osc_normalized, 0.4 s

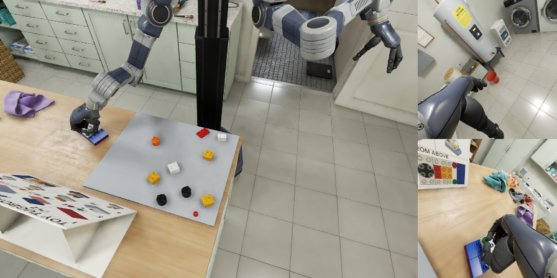R 435 -455 37, 2 -5 -100, 16 -99 5, 0, tips 18 38 106, 19 54 104, 6 44 74, -10 40 66, -22 39 59. L 240 591 260, 1 0 -100, -62 -78 -1, 96, tips 15 12 123, 21 -106 124, 4 -106 125, -13 -107 122, -28 -104 102. Base. Camera 1008 11 702, -65 0 -76, -3 100 2

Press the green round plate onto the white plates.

[0.002, -0.001, 0.046, 0.000, 0.000, 0.000, 0.99, 0.000, 0.000, 0.000, -0.001, 0.001, 0.006, 0.000, 0.000, 0.000, 0.000, 0.000, 0.000, 0.000, 0.000, 0.000, 0.003, -0.001, 0.000, 0.000, 0.000, 0.000, -1.00, 0.000, 0.000, 0.000, 0.000, 0.000, 0.000, 0.000, 0.000, 0.000, 0.000, 0.000, 0.000, 0.000, 0.000, 0.000, 0.000, 0.000, 0.000]
